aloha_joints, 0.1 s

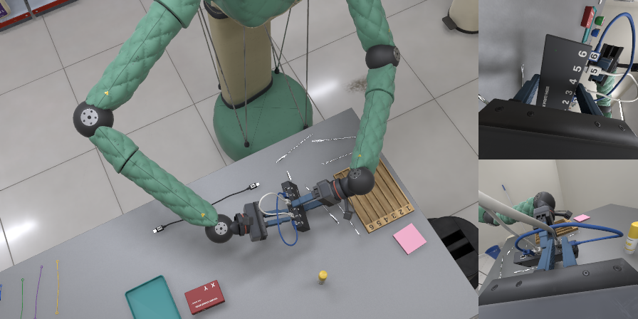R joints 41 72 -63 94 -9 47 -108, 748 -434 134, 37 92 -15, 93 -37 -1, 15. L joints 46 -1 -56 70 -86 66 23, 736 -363 76, -33 -84 -43, -15 -40 90, 70. Torso joints 836. Camera 1145 -765 1692, -37 19 -91, 57 82 -6
[0.807, -0.019, -0.978, 1.222, -1.499, 1.152, 0.397, 0.63, 0.712, 1.263, -1.096, 1.632, -0.165, 0.826, -1.884, 0.13, 0.836]

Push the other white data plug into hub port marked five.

[0.807, -0.019, -0.977, 1.222, -1.497, 1.152, 0.396, 0.54, 0.708, 1.257, -1.096, 1.629, -0.166, 0.824, -1.888, 0.00, 0.836]
